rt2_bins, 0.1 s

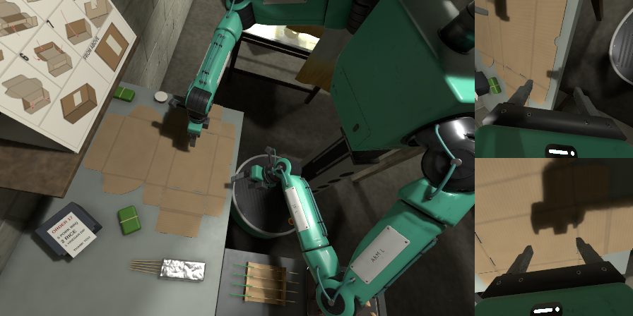R 555 -117 78, 0 0 -100, -27 -96 0, 90. L 386 99 65, 52 -9 -85, -83 22 -52, 85. Base. Camera 635 343 876, -26 -38 -88, -96 14 23

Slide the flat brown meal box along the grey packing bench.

0 128 128 128 128 128 128 46 128 127 127 128 127 126 58 128 128 128
